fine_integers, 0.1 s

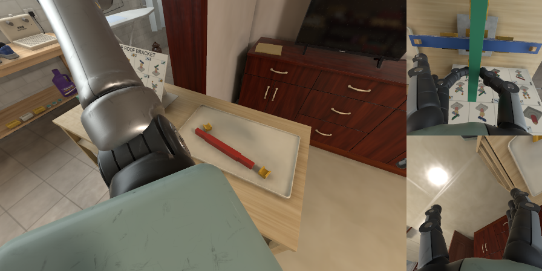R 590 -12 294, 0 0 -100, 0 100 0, 126, tips 0 -75 145, 23 74 147, 0 74 147, -23 74 147. L 13 842 240, -2 -5 -100, -59 80 -2, 13, tips 0 16 143, 23 -89 140, 0 -15 146, -23 -81 144. Base. Head 65 48. Camera 87 76 599, 28 60 -75, 91 -42 0
59049,-1156,29386,1,-31395,40,12610,0,-7531,14509,2303,7364,14673,0,7365,14673,-2303,7365,14673,1260,84249,24027,9696,-29477,574,1324,0,1604,14349,2303,-8900,14004,0,-1490,14554,-2303,-8126,14418,0,0,0,11322,8379

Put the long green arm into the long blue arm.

59018,-1179,29402,0,-31395,25,12610,0,-7528,14510,2303,7360,14675,0,7360,14675,-2303,7360,14675,1178,84170,23670,9695,-29469,571,0,0,-577,13267,2303,-9004,13935,0,2007,12550,-2303,-8118,14424,-11,14,3,11316,8379
